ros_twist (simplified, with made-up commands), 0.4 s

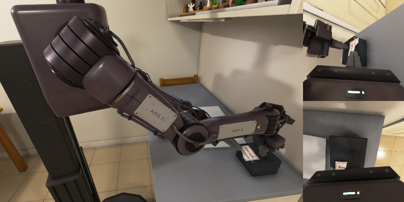R 666 -231 89, 17 -1 -99, -7 -100 0, 0. L 599 -169 94, 53 -73 -43, -50 14 -85, 0. Base. Camera 102 -540 607, 26 85 -46, 94 -32 -6

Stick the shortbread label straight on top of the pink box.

right_twist: {linear: {x: -0.003, y: 0.002, z: 0.003}, angular: {x: 0.00, y: 0.00, z: 0.00}}
right_gripper: {position: 0.000}
left_twist: {linear: {x: -0.006, y: 0.002, z: 0.015}, angular: {x: 0.00, y: 0.00, z: 0.00}}
left_gripper: {position: 0.001}
cmd_vel: {linear: {x: 0.000, y: 0.000}, angular: {z: 0.001}}
